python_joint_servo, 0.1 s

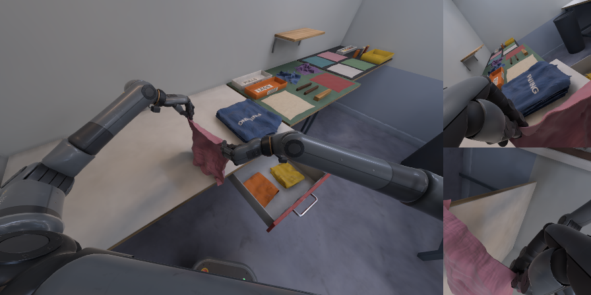R joints 49 63 -58 126 109 -27 -123, 495 43 1014, 64 68 -36, -76 63 -15, 0, tips 11 45 122, 24 48 124, 6 54 128, -13 48 121. L joints 33 58 -21 98 86 -57 -15, 649 238 1019, 11 -25 -96, -72 64 -25, 0, tips 12 -49 122, 24 -50 125, 6 -58 127, -13 -48 121. Torso joints 684. Base. Head 9 49. Camera 128 12 1437, 65 10 -75, 15 -99 0
right.servo_j([0.861, 1.096, -1.016, 2.196, 1.902, -0.479, -2.145])
right.gripper.move(0.000)
right.move_thumb(0.011, 0.045, 0.122)
right.move_index(0.024, 0.048, 0.124)
right.move_middle(0.006, 0.054, 0.128)
right.move_ring(-0.013, 0.048, 0.121)
left.servo_j([0.568, 1.016, -0.363, 1.704, 1.494, -0.992, -0.269])
left.gripper.move(0.000)
left.move_thumb(0.012, -0.049, 0.122)
left.move_index(0.024, -0.050, 0.125)
left.move_middle(0.006, -0.058, 0.127)
left.move_ring(-0.013, -0.048, 0.121)
torso.move(0.684)
base.move(0.000, 0.000, 0.000)
head.move(0.150, 0.849)

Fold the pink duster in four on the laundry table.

right.servo_j([0.807, 1.068, -0.969, 2.117, 1.987, -0.536, -2.269])
right.move_thumb(0.023, 0.080, 0.102)
right.move_index(0.022, 0.027, 0.113)
right.move_middle(0.006, 0.035, 0.118)
left.servo_j([0.609, 0.960, -0.410, 1.639, 1.458, -0.973, -0.284])
left.move_thumb(0.023, -0.084, 0.102)
left.move_index(0.022, -0.027, 0.113)
left.move_middle(0.006, -0.039, 0.118)
left.move_ring(-0.012, -0.049, 0.121)
